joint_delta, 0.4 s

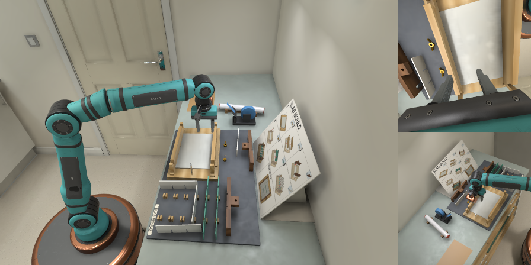R joints -2 8 83 0 88 -71, 744 27 126, 0 0 -100, -96 29 0, 54. Camera 593 -861 845, 10 77 -63, 98 -19 -7

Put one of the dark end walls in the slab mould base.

R541605359498534459500
